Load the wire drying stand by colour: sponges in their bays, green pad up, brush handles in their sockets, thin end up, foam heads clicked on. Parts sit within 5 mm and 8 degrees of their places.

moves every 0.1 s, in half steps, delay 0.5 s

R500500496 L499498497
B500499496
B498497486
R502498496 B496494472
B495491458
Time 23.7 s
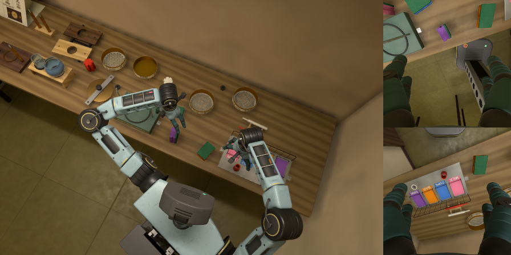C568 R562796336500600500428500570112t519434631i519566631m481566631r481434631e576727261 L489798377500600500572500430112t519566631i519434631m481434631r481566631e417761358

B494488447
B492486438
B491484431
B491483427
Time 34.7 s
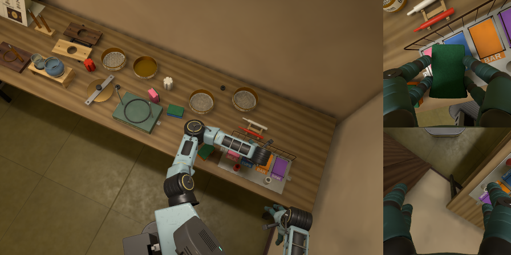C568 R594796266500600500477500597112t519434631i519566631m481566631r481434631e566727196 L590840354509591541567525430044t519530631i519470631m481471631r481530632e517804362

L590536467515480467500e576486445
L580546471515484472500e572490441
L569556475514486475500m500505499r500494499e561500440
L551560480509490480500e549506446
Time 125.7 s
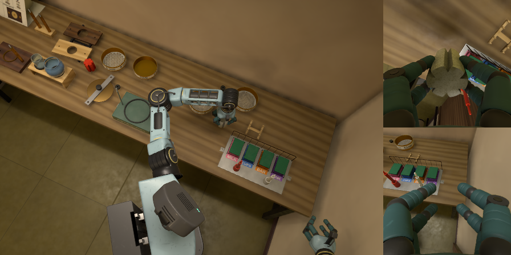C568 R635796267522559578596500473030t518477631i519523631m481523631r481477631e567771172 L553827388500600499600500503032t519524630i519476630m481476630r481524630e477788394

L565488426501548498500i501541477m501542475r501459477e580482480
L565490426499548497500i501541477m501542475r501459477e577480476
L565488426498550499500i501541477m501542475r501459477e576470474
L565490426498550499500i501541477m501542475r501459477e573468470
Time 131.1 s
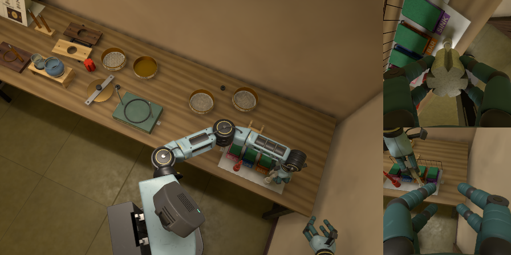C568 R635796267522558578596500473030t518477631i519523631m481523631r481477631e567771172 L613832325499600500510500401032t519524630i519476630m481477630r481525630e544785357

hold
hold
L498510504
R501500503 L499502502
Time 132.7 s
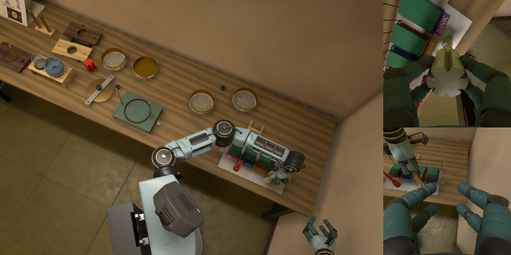C568 R635796267522558578596500473030t518477631i519523631m481523631r481477631e567771172 L613836325498600500510500401032t520524629i519475630m481476630r481525630e544787357

Lt499504501i500494500m500492500r500504500
Li500495501m500494501r500502501
Lm500495501
Li500500501m500500501
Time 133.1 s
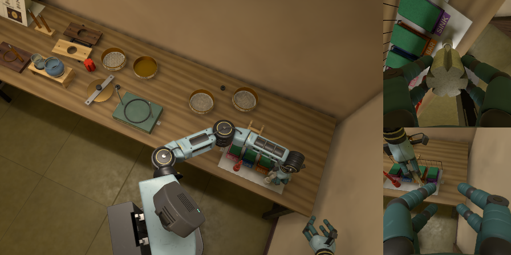C568 R635796267521558578596500473030t518477631i519523631m481523631r481477631e567771172 L613836325498600500510500401040t520528630i519472630m481473631r481528630e544787357

Li500502500m500503500
hold
Li500502500
hold
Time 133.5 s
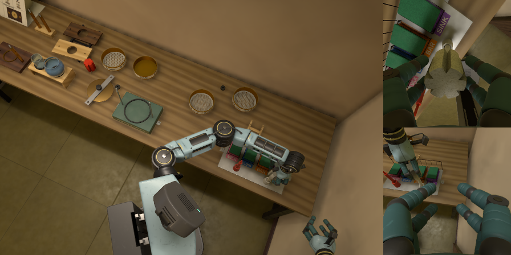C568 R635796267521558578596500474030t518477631i519523631m481523631r481477631e567771172 L613836325498600500510500401052t519533631i519465631m481465631r481533631e544787357

Li500501500
hold
hold
hold
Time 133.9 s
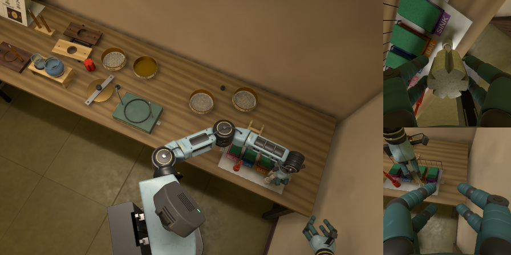C568 R635796267521558578596500474030t518477631i519523631m481523631r481477631e567771172 L613836325498600500510500401051t519533631i519466631m481466631r481534631e544787357

hold
L496482500
L496464500
L496440500
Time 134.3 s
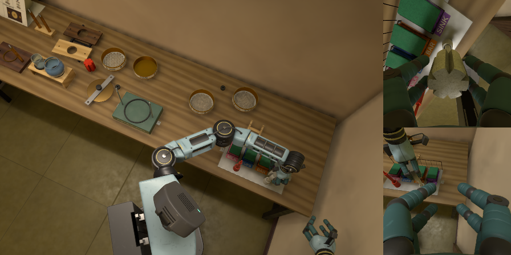C568 R635796267521558578596500473030t518477631i519523631m481523631r481477631e567771172 L613836325498600500510500401050t519533631i519467631m481467631r481534631e544787357

L497426501
L497428501
L497440501
L497464501
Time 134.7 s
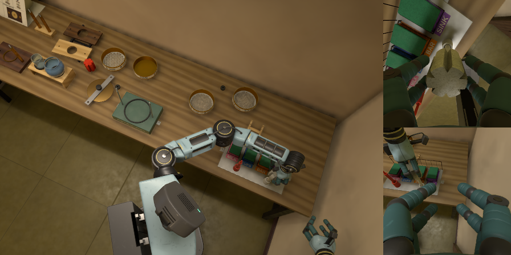C568 R635796267521558578596500473030t518477631i519523631m481523631r481477631e567771172 L613835325498600500510500401050t519533631i519467631m481467631r481534631e544787357

L497482501
hold
hold
hold
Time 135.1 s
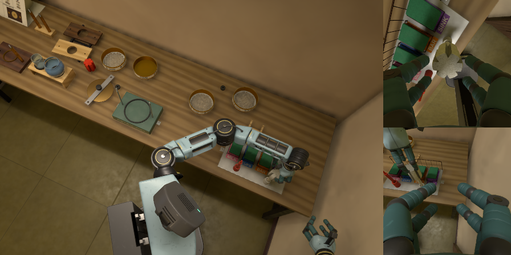C568 R635796267521558578596500474030t518477631i519523631m481523631r481477631e567771172 L613824325498600500510500401050t519533631i519467631m481467631r481534631e544782356

hold
hold
B500501501
B500504506
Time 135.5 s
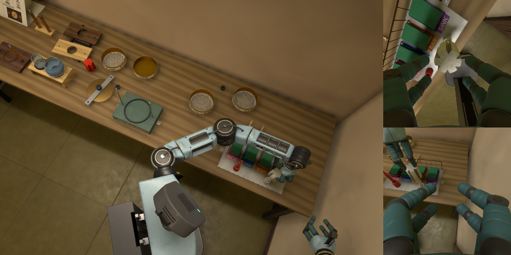C568 R635796267521558578596500473030t518477631i519523631m481523631r481477631e567771172 L613820325498600500510500401050t519533631i519467631m481467631r481534631e545780355

B500509514
B500515524
B499521532
B499526540
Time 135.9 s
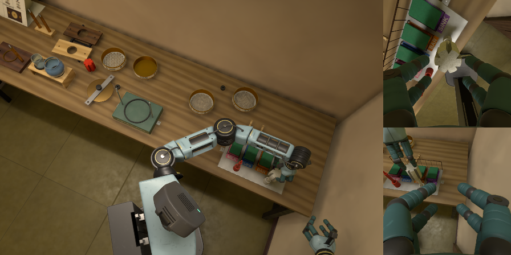C568 R635796267521558578596500474030t518477631i519523631m481523631r481477631e567771172 L613820325498600500510500401050t519533631i519467631m481467631r481534631e545780355

B499531547
B499535554
B498539560
B497542566
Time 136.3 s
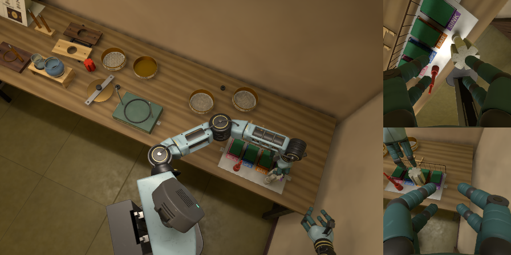C568 R634796279517558579598500479030t518477631i519523631m481523631r481477631e569771179 L609820336498600500515501401050t519533631i519467631m481467631r481534631e540780362

B497546571
B497549575
B496551579
B496552581
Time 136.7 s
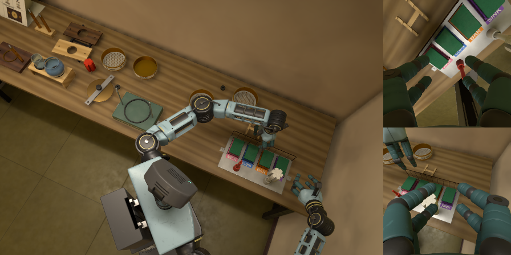C568 R625796315505558581600500493030t518477631i519523631m481523631r481477631e576771204 L592821368498600500530500404050t519533631i519467631m481467631r481534631e522780381

L495498497 B496553583
B496553583
B496553583
B496553581
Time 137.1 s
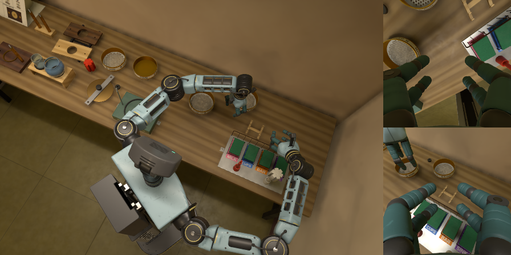C568 R604796364488558580599500515030t518477631i519523631m481523631r481477631e580771244 L560821409498600499550500413050t519533631i519467631m481467631r481534631e490780406

B496552579
B497549577
B497546573
B497544568
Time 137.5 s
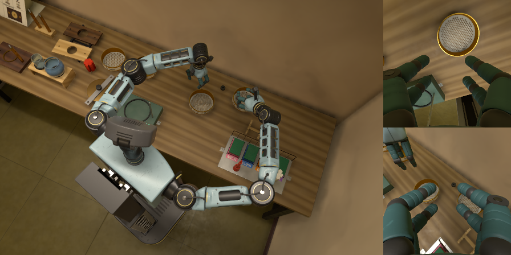C568 R567796413468559575592500539030t518477631i519523631m481523631r481477631e574771290 L514821445499600499570500428050t519533631i519467631m481467631r481534631e446780425

B498540562
B498536556
B498532549
B499527542
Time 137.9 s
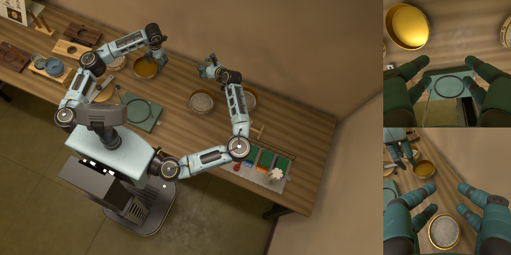C568 R521796450452559565580500560030t518477631i519523631m481523631r481477631e557771333 L462821469499600499585500447050t519533631i519467631m481467631r481534631e401780433

B500522534
B500517526
B500511518
B500505509
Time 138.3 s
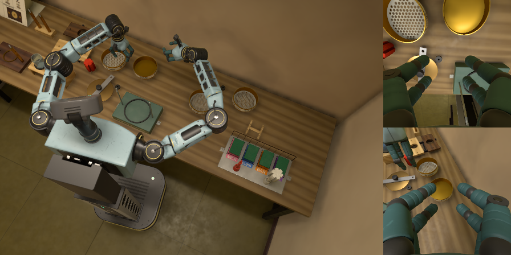C568 R481796470441559555568500573030t518477631i519523631m481523631r481477631e536771363 L419821478499600498593500463050t519533631i519467631m481467631r481534631e365780432

hold
hold
hold
hold
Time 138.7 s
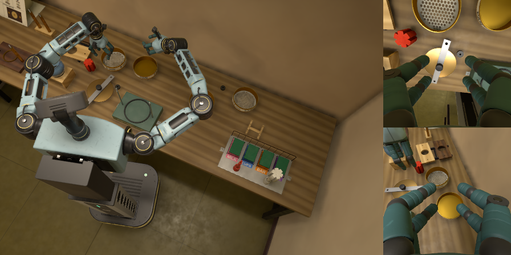C568 R459796478436559549561500579030t518477631i519523631m481523631r481477631e522771378 L396821480500600498596500472050t519533631i519467631m481467631r481534631e344780428

hold
L486510502500506500500
L472522507500512500500
L453540516500522500500
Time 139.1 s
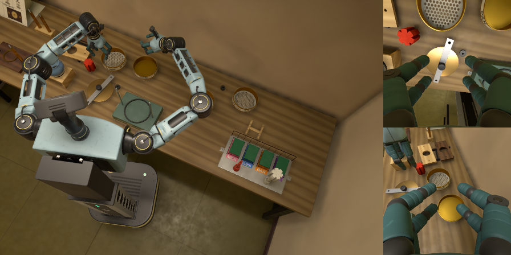C568 R458796478435558549560500580030t518477631i519523631m481523631r481477631e520771380 L395820479499600498596500473050t519533631i519467631m481467631r481534631e342780427

L436554523501530498500
L419570531501538498500
L410578533503542499500
L409584535503544499500
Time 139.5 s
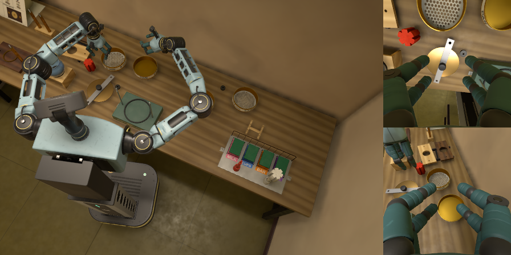C568 R457796479435558549560500580030t518477631i519523631m481523631r481477631e520771380 L394821480499600498596500471050t519533631i519467631m481467631r481534631e341780427

L415582531503542499500
L425578529503536499500
L436574523503530499500
L453564516502522501500
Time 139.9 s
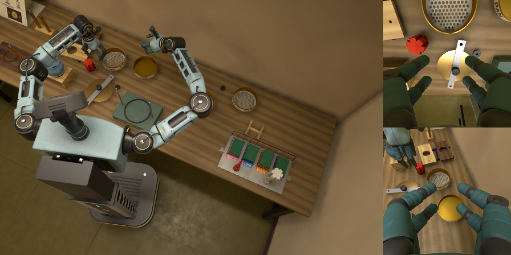C568 R457796479435558549560500580030t518477631i519523631m481523631r481477631e520771380 L384831484500600499589500455050t519533631i519467631m481467631r481534631e336784427

L470550508502514501500
L486530502
hold
hold
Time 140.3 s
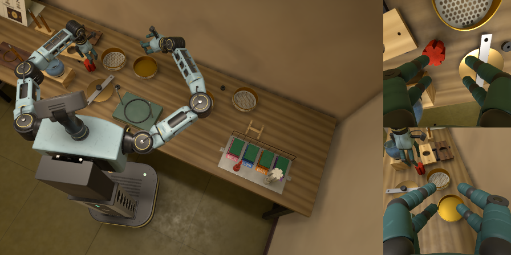C568 R457796479435558549560500580030t518477631i519523631m481523631r481477631e520771380 L371844490500600500577500436050t519533631i519467631m481467631r481534631e329789425

L499500497
hold
hold
hold
